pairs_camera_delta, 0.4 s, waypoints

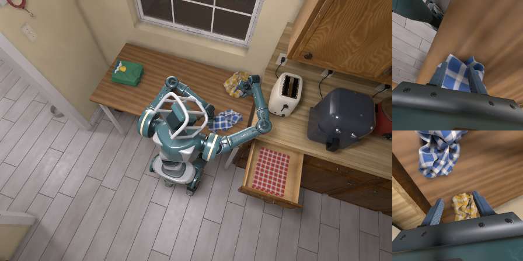R 310 -264 1502, -23 24 94, -87 -48 -9, 66. L 104 -52 1586, 9 42 90, -2 -91 42, 46. Base. Camera 2278, 2 -42 -91

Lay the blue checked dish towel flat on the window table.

R: position x=+0 y=+0 z=+0 | L: position x=-1 y=+18 z=+42 rotation rx=+0.1 ry=+0.0 rz=+0.0 | base forward=+0 left=+0 turn_left=+0.0
